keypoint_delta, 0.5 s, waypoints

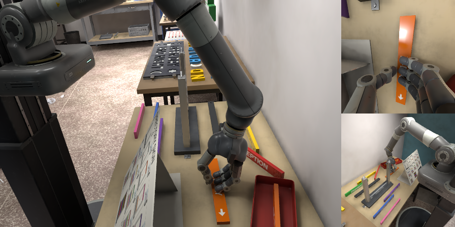R 82 587 623, -30 95 1, 95 30 -3, 3, tips 0 -15 176, 30 11 178, 0 11 178, -30 11 177. Base. Camera 623, -5 48 88, 100 9 0

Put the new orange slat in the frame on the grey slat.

R544500543498501500507503499t500500500i500503501m500503501r500504501 B500500500
